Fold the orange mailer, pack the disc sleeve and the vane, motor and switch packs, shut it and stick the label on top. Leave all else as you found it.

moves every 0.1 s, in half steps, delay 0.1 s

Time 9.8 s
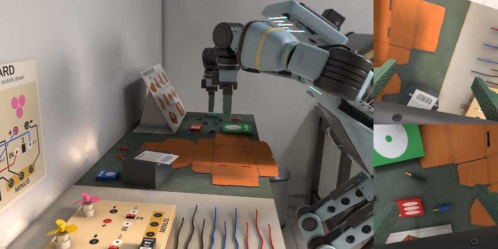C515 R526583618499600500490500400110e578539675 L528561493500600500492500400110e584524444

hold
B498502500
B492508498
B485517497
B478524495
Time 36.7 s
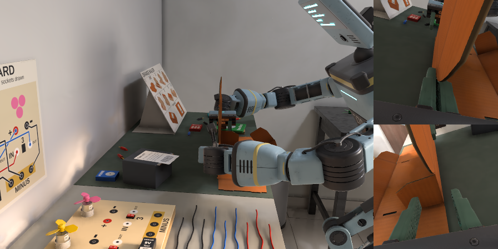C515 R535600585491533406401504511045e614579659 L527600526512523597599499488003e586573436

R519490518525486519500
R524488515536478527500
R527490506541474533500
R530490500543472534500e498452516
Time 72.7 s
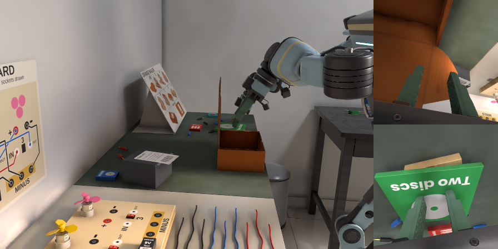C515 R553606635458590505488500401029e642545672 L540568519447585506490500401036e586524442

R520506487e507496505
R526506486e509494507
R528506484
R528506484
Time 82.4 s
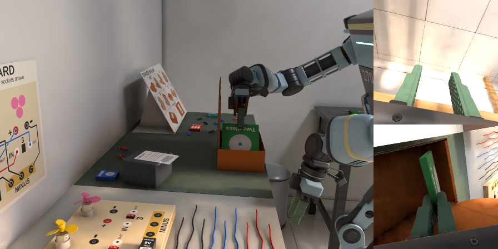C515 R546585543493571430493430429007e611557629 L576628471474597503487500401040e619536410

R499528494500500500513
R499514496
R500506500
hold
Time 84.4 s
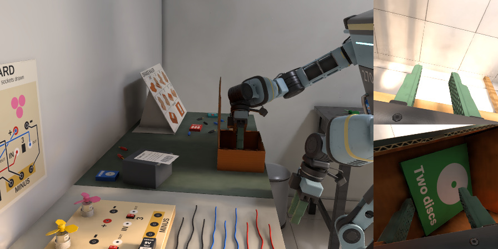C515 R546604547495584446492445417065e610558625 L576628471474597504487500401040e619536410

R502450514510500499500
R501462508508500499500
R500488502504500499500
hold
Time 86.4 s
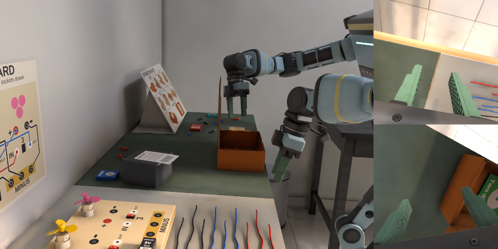C515 R551587601506596474556475421074e615539653 L562599473474597504487500401040e616525409

R501516585511456507500
R500514571509462505500
R499510553507470505500
R500504526505482503500
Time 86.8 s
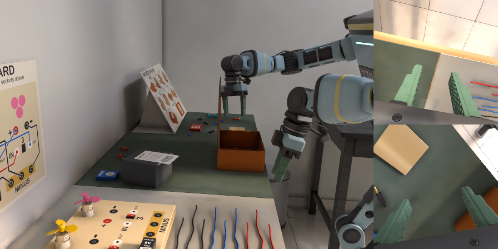C515 R551590618508598483578484440074e618538657 L562599473474597504487500401040e616525409

hold
hold
hold
B501500500
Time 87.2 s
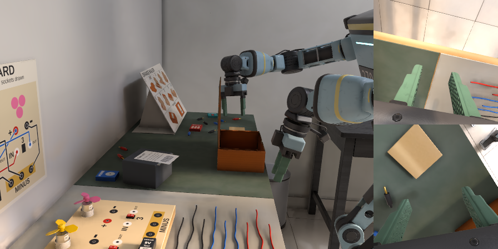C515 R551590620507599485582485444074e618537657 L562599473474597504487500401040e616525409

B509502500
B522505500
B537508501
B548510501
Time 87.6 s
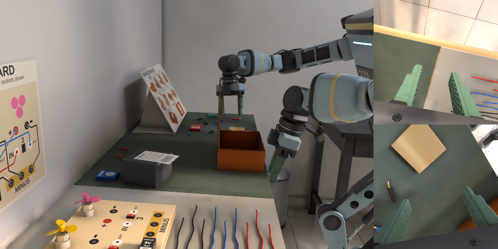C515 R543590619507599485582486444074e609537657 L554598472474596503487500401040e608525408

B554511501
B555512500
B550511500
B540509500
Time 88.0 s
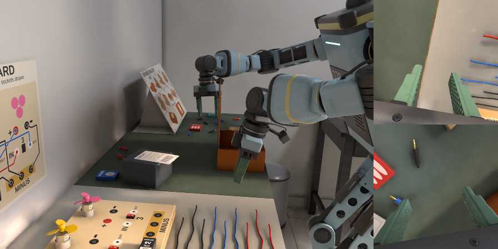C515 R520590617508599485582485444074e591537655 L532599470474597503488500401040e590525406

B527506501
B511502500
hold
hold
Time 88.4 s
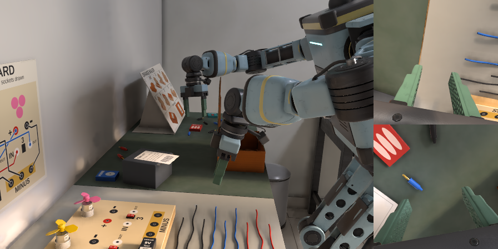C515 R510590616508599485582485444074e578537654 L522599469474597503488500401040e577526405

hold
hold
hold
hold
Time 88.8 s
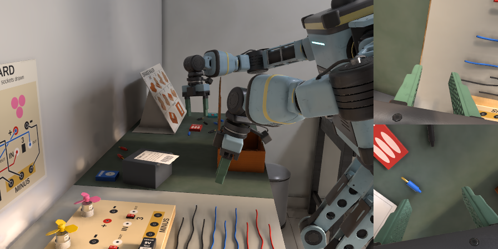C515 R511590616508599485582485444074e579537654 L522599469474597503488500401040e577526405

hold
R500490512500492502500
R498484527503482506500
R496492549507470509500
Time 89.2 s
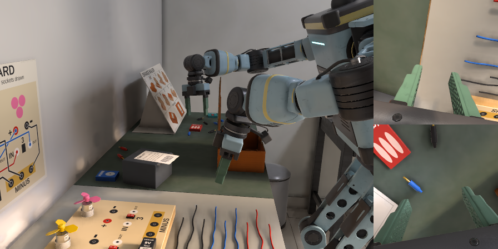C515 R511589618507599485584486447074e579537654 L522599469474597503488500401040e577526405

R499508569510464511500
R501514581512464511500
R501516585513464508500
R502520574511470505500
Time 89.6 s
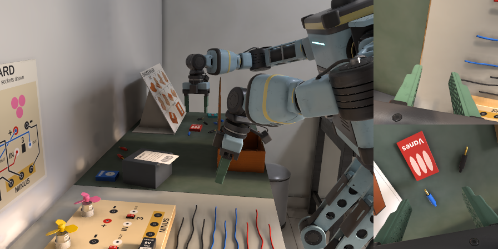C515 R511591635502600496596497474074e584535660 L522599469474597503488500401040e577525405

R503522556508478503500
R502516530506488503500
hold
hold
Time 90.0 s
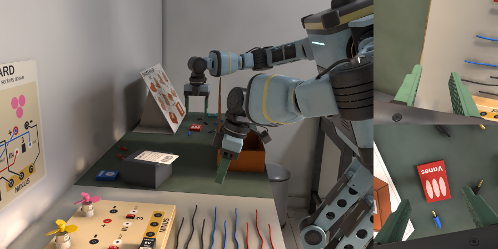C515 R511594643500600500599500484074e586535662 L522599469474597503488500401040e577525405

hold
R500534500500500500494
R500564500500500500489
R502572500
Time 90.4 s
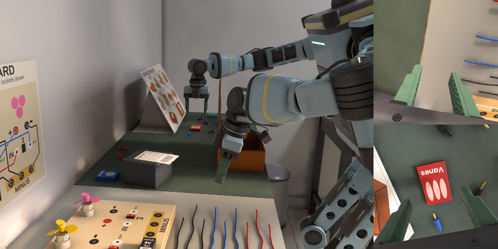C515 R511599643500600500599500484064e586536661 L522599469474597503488500401040e577525405

R500558500e497516490
R500544500
R498528500
R500516500
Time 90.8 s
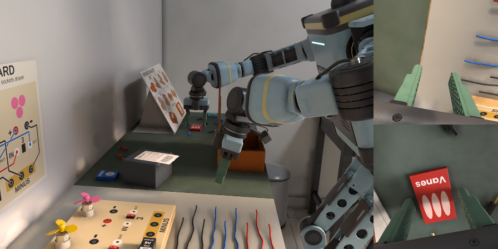C515 R511611643500600500599500483063e585541659 L522599469474597503488500401040e577526405

hold
hold
R500500500500500500484
hold
hold
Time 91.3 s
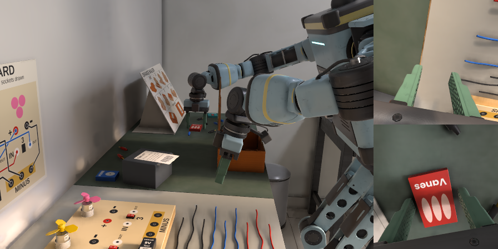C515 R511612643500600500599500483062e585542659 L522599469474597503488500401040e577526405

hold
R500498498
R500488498
R500474500
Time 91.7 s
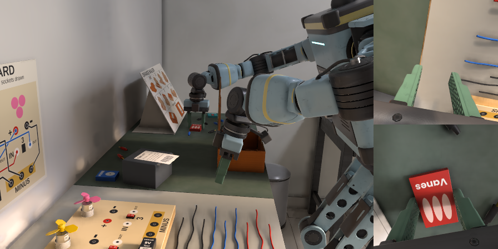C515 R511611643500600500599500483049e585541659 L522599469474597503488500401040e577526405

R500456502
R500446500
R500462500
R500488500
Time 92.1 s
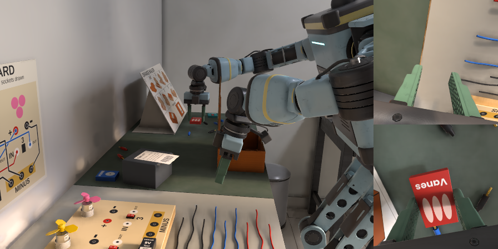C515 R511601643500600500599500483049e586538661 L522599469474597503488500401040e577525405

hold
hold
R520480487498504498500
R543460472497506496500
R561454456496508497500
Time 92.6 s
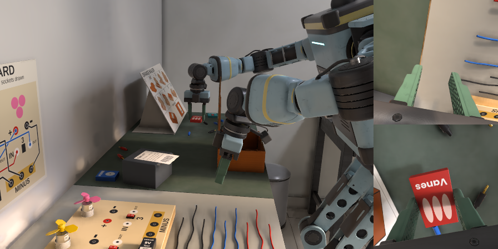C515 R514599641501600499598499482049e588537663 L522599469474597503488500401040e577526405

R571458442495508495500
R574464436495508495500
R571468428495506495500e522490517
R568472422495506495500e512492511
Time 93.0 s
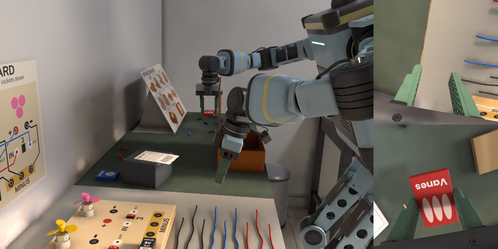C515 R529590629503600496597496476049e595535669 L522599469474597503488500401040e577525405

R564474419495506495500e504498503
R561478413
R554478408496502497500
R550484405
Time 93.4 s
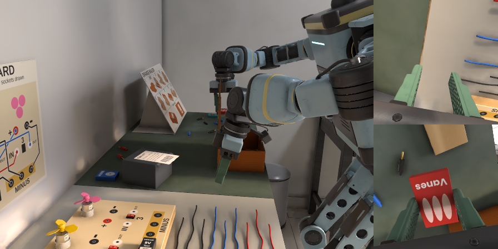C515 R543585611505600494596493473049e594535668 L522599469474597503488500401040e577525405

R542486404
R535488400
R529490399500498500500
R523494398500496500500e439514438
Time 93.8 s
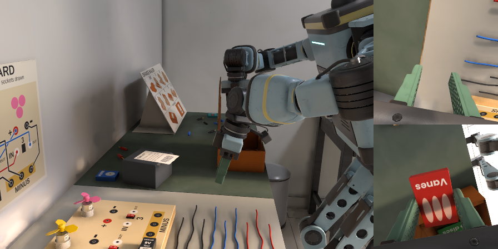C515 R551582592506600493596492473049e587538662 L522599469474597503488500401040e577525405

R516496397500494500500e436512428
R506500396500494502500
R500504395503492504500
R494506396503492504500e441494407
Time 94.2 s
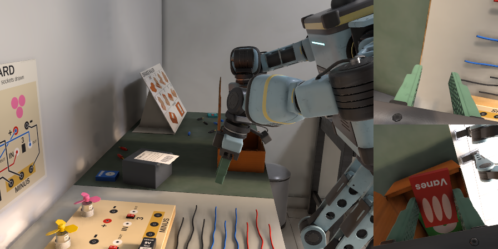C515 R554581570506600494597493476049e574542646 L522599469474597503488500401040e577526405

R486508397503492504500e443478407
R479512402505490505500e453482403
R475518404505488505500e467494402
R473524417503488506500
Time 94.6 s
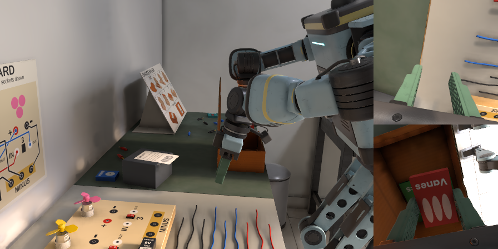C515 R552583548503600497598497483049e562540625 L522599469474597503488500401040e577526405

R473526435503490504500
R483520464
R492506489500498502500
hold
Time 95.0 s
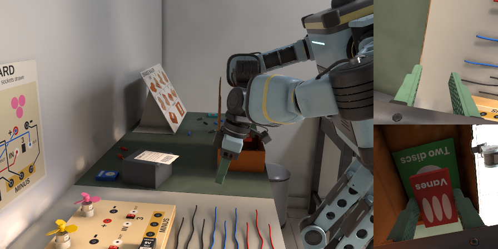C515 R547588533501600500599499490049e559540609 L522599469474597503488500401040e577525405

R500500502
hold
hold
hold
hold
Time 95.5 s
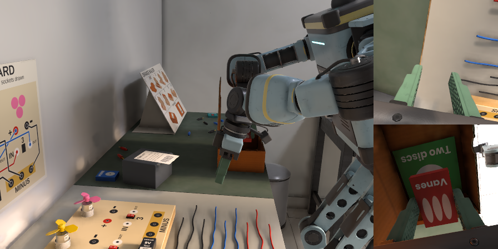C515 R547588534500600500599500490049e559540609 L522599469474597503488500401040e577525405

R502500500
hold
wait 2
R500532500
R502564500500502500500
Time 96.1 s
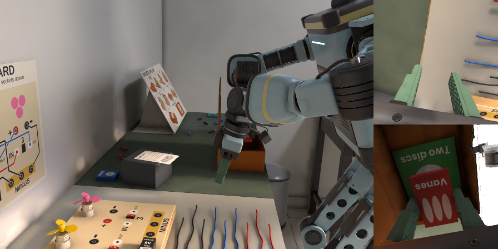C515 R547588534500600500599500490049e559540610 L522599469474597503488500401040e577525405

R502576502
R500568502
R500554500
R500540498
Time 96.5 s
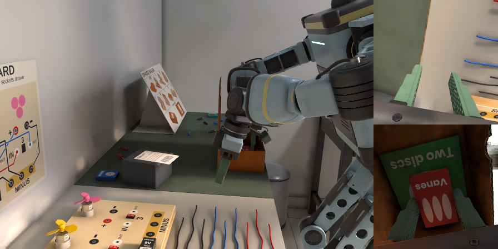C515 R547604534500600500599500489049e562548609 L522599469474597503488500401040e577525405

R500526500
R500514500500500500511
R500506500
hold
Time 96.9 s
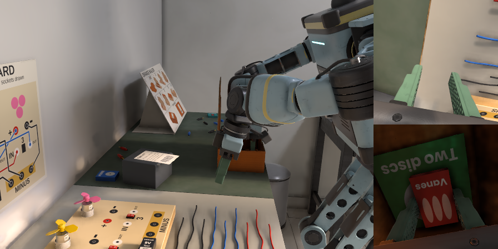C515 R547609534500600500599500489051e563550609 L522599469474597503488500401040e577525405

hold
hold
hold
R500480500
R500458500
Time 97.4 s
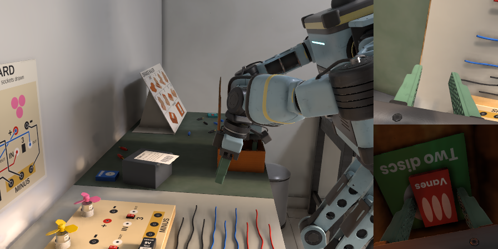C515 R547609534500600500599500489060e563550609 L522599469474597503488500401040e577525405

R498434500e483466506
R500418500e480458505
R500412500e482458502
R501422506500500502514e486462504
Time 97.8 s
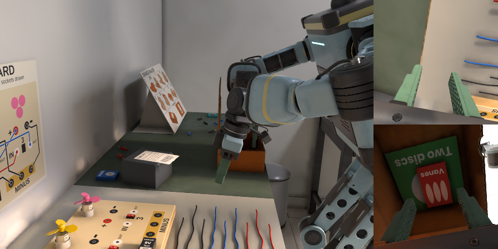C515 R547591534500600500599500489060e559542610 L522599469474597503488500401040e577526405

R509448535506498511500
R515472569509498521500
R515492595509500525500
R512500603509500523500
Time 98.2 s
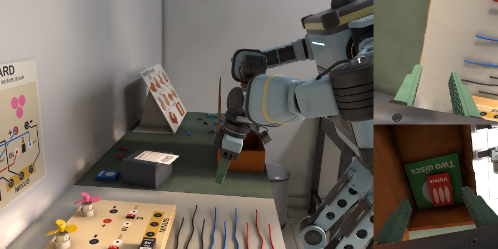C515 R549583544489599504599512490074e559537616 L522599469474597504488500401040e577526405

R508504606508500517500
R506504606506500513500
R502504609506500511500
R502506607507498507500e553480594
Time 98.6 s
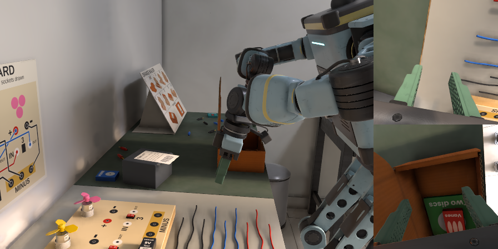C515 R551584567476597509596525491074e566536637 L522599469474597504488500401040e577526405

R500506607507498505500e561476591
R496506605504500503500e570478587
R496506605504500501500e577482580
R494506606506500501500e579478574
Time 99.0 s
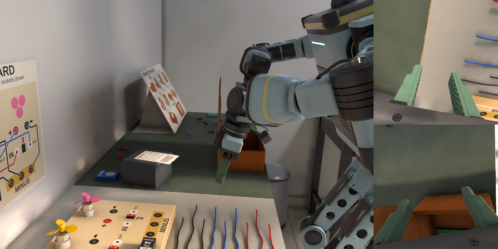C515 R550585593472595513595529493074e583530661 L522599469474597504488500401040e577525405

R492506606e581476566
R492506606504498499500e587478559
R492506608506498497500e583476549
R490506606505500495500e574476539
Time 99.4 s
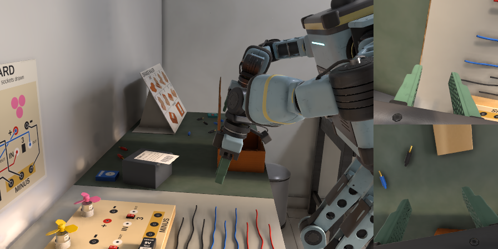C515 R548587613472595515595529495074e597526672 L522599469474597504488500401040e577526405

R488508607503500494500e569478531
R488508607503498494500
R488506607503498494500
R486506607503498494500
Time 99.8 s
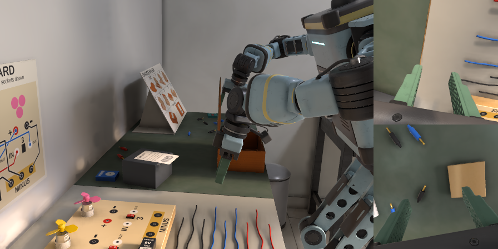C515 R546588637476596517597525496074e612522679 L522599469474597503488500401040e577525405

R484506605503498492500
R484508603503498490500
R484508605505498489500
R484508605505498489500
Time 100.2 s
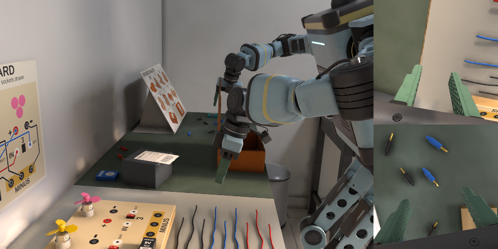C515 R542590660483597519598518498074e620520681 L522599469474597503488500401040e577525405

R484508603502498488500
R482508603502498488500e481496496
R481508601502498488500
R481508597502498488500
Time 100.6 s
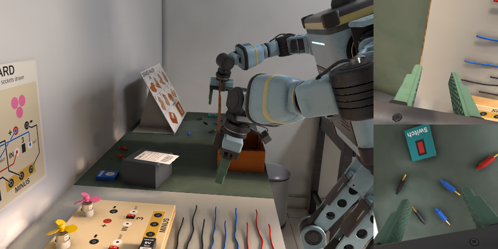C515 R538592685492598520600508500074e617519681 L522599469474597503488500401040e577526405

R485512583500498488500
R489512566501498490500
R493506537501500494500
R496502513502500498500
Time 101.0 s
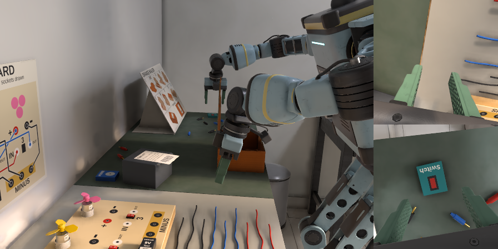C515 R535594699499598520600501501074e611521679 L522599469474597503488500401040e577526405

hold
hold
R499534508500500500494
R498566516500500500489
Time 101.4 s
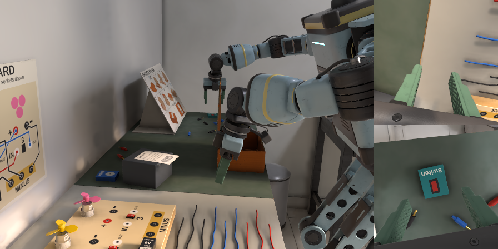C515 R535596700499598521600500501068e609522678 L522599469474597503488500401040e577525405

R498570516
R498556512
R501542508
R501530506
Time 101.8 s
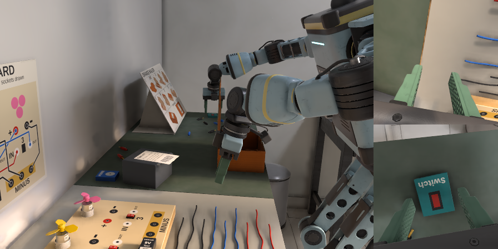C515 R534609703500598521600500501063e605528675 L522599469474597503488500401040e577526405

R500516502
hold
R500500500
R500498502500500500484
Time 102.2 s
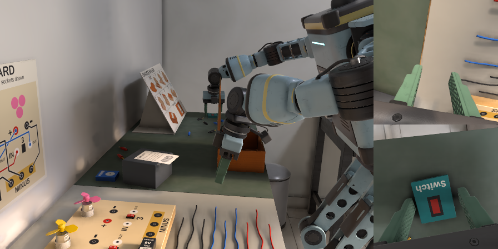C515 R534611703500598521600500501063e604529675 L522599469474597503488500401040e577526405

hold
R500500500
hold
R500498500
R500488500e500488502
